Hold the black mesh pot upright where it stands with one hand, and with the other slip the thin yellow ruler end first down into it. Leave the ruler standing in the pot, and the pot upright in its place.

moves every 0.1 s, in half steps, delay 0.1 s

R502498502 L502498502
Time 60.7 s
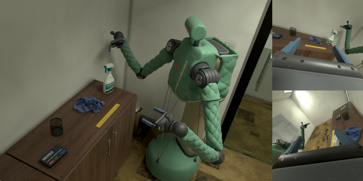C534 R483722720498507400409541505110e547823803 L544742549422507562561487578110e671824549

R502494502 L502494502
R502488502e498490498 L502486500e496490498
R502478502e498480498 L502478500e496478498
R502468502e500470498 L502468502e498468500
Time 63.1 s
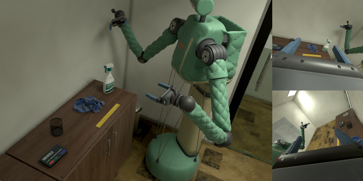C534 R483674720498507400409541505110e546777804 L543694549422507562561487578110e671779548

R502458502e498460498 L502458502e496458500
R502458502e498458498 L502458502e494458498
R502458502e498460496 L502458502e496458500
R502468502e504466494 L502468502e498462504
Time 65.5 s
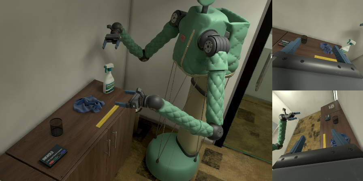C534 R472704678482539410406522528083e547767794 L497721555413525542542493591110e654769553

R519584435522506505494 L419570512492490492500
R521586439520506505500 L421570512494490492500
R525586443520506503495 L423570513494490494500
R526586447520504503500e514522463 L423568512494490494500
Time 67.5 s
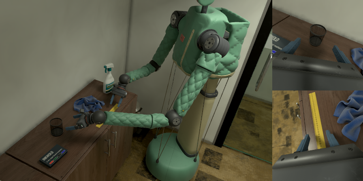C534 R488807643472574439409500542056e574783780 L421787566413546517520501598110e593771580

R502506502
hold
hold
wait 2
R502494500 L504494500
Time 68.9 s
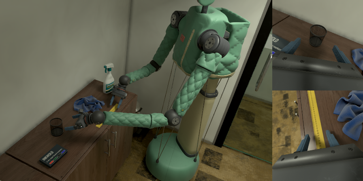C534 R488809644471575440410499543056e575783780 L417788566413546518520500598110e591770581

R500516500 L419542516e405454526
R500512502 L413542520e392444531
R502508502 L419538518500500500488e393436529
R504506502 L443526513
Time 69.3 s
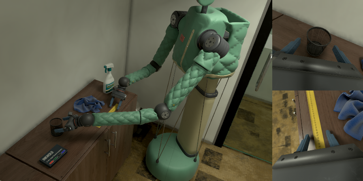C534 R488812644472575440410501543056e576784780 L399798569413545518520499598110e574762585

R504506500 L470512509
L490502504
hold
hold
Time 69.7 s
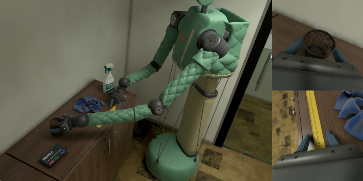C534 R488814644472575440410500543056e576784780 L393801571413545518520499598098e564756588

R502498498500500500472 L504496498500500500477
hold
R502498500 L504496500
hold
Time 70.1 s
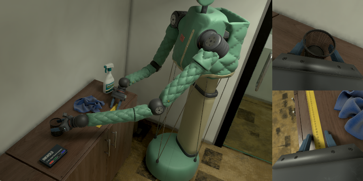C534 R488814644472575440410500543035e576784780 L393801571413545518520499598078e563755588

R502498500
hold
R502498500500500500494
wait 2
R506474504504494506500 L502498500
R510448510505488512500
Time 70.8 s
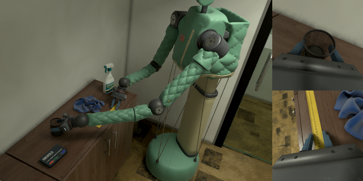C534 R488814644472575440410500543033e576784780 L393801571413545518520499598078e563756588

R509420514509482520500
R507404518511478525500
R501398516513476525500
R497400514513474525500e433468521
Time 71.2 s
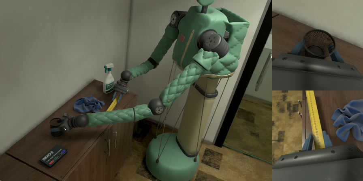C534 R489796648468575442406483529033e569780787 L393801571413545518520499598078e563755588

R490402510513474527500
R486406507515474527500
R480408503515476527500
R474412501515476525500
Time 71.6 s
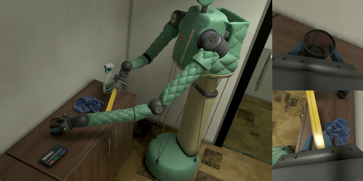C534 R487776650465575444408462508033e555772792 L393801571413545518520499598078e563755588

R468414497515474525500
R464418494517474525500
R460422490517476525500
R457424488517476525500
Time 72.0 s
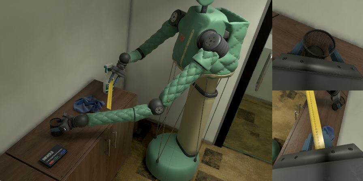C534 R479759649461574446417446486033e537762792 L393801571413545518520499598078e563755588

R453426484517476525500
R449430480517476525500e427452471
R443434477517476525500
R443440475519478525500
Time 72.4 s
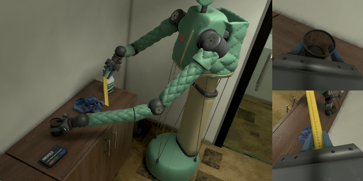C534 R468744646457574448432435465033e520751789 L393801571413545518520499598078e563755588

R439442471519478525500
R437446467519476523500
R436448465519476523500
R436452463521478523500
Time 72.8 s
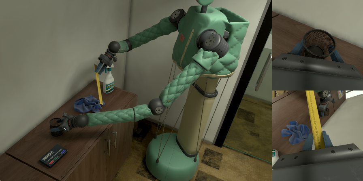C534 R453732639453573451453432444033e506739782 L392801571413545518520499598078e564755588

R434456457521478523500e446452445
R430458453521478523500e449452442
R432466451521478523500e453450442
R430466447523478523500e455448436
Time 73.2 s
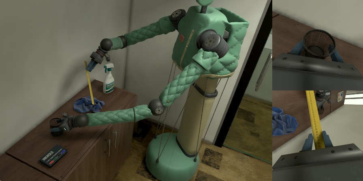C534 R438724630448572454475436428033e494728773 L392801571413545518520499598078e564756588

R429470443523478521500e457446430
R429474439523478521500e461448424 L506498500
R433480435523478521500e466450420
R437486429523478521500e470452415
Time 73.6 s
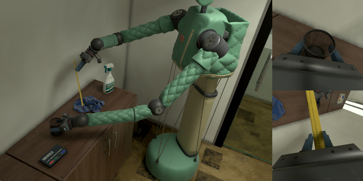C534 R422719618444572458498448415033e485716760 L393801571413545518520499598078e564756588

R437490425525478521500e474454407
R440496421525480519500
R444502415525480519500
R446506407527478519500
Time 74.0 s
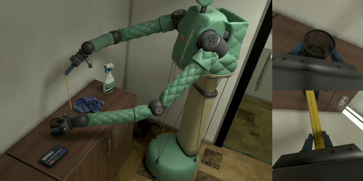C534 R407718601440571462518466408033e479705743 L393801571413545518520499598078e564756588

R454514404527478517500
R462518404525480517500
R474522411523484515500e518476375
R482520421519486513500e523484383
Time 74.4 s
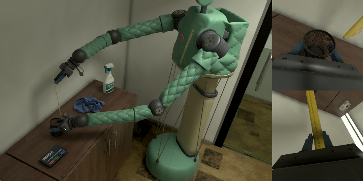C534 R397721581437570467536488407033e478695720 L393801571413545518520499598078e564756588

R491520438514488509500 L504498502
R496514456510492506500
R501508480
hold
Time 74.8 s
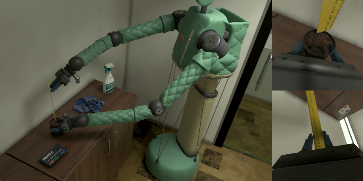C534 R394725568435569469543500410033e481691703 L393801571413545518520499598078e564756588

R502498504500500500500
hold
R504500502
R500518502 L504500502
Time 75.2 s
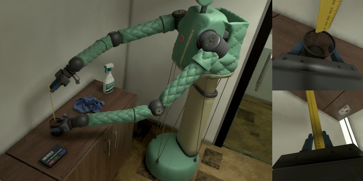C534 R394726568435569469543500410033e481691702 L393801571413545518520499598078e564756588

R496538500
R490558500500500498500
R484568499498500498500
R482574499
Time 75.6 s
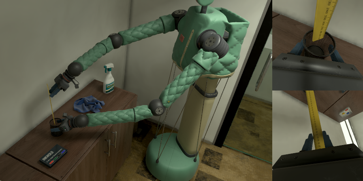C534 R392736567436570469543500410033e482694700 L393801570413545518520499598078e564756588

R484572497e531532441
R492564498
R496552500
R498532502
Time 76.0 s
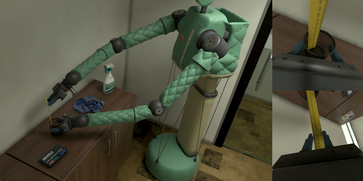C534 R389752566436570469543499410033e487700695 L393801570413545518520499598078e564756588

R502516502 L504500504
R502504504
R502500504
hold
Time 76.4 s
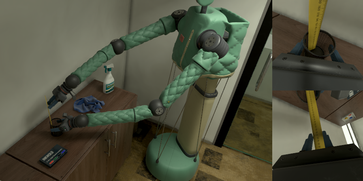C534 R388756566435570469543499410033e488702693 L393801570413545518520499598078e564756588

hold
hold
R502496504500500500519
hold
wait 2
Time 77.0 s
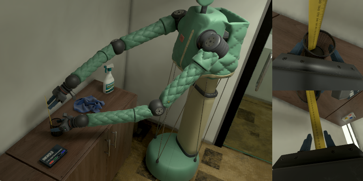C534 R388756566436570469543500410051e488702693 L393801570413545518520499598078e564756588

hold
hold
R510486506500500500523
R522472511
R533454518500500500537 L504500504500500500532
